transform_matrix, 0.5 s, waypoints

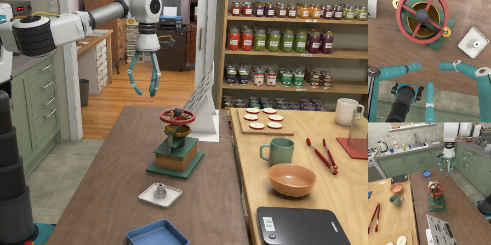R 642 -64 298, 0 -1 -100, -21 -98 1, 38, tips 0 -25 199, 22 13 200, -22 13 200. Base. Camera 964 -1335 700, -14 92 -37, 99 16 3
matrix: 0.979 -0.205 0.004 0.642 -0.205 -0.979 -0.009 -0.064 0.006 0.008 -1.000 0.298; gripper: 0.038; thumb: 0.000 -0.025 0.199; index: 0.022 0.013 0.200; middle: -0.022 0.013 0.200
base: 0.000 0.000 0.000

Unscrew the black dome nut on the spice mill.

matrix: 0.979 -0.205 0.000 0.646 -0.205 -0.979 0.000 -0.074 0.000 0.000 -1.000 0.295; thumb: 0.000 -0.025 0.200
base: 0.068 -0.091 0.185
